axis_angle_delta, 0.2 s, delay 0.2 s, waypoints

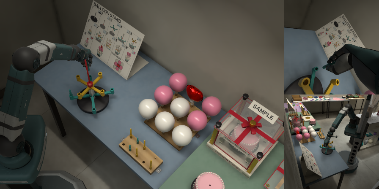R 296 565 188, 6 -5 -100, 31 95 -2, 3, tips 15 37 124, 21 57 125, 4 53 125. Base. Camera 574 -633 1597, 1 58 -82, 100 -1 1

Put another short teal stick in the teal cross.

position: -0.5 0.2 -3.5; rotation: 0.58 -0.24 -0.78 0.9; gripper: 0.0; thumb: 0.0 0.9 -0.3; index: 0.0 -0.7 -0.2; middle: 0.1 -0.3 -0.2
base: 0.0 0.0 0.0
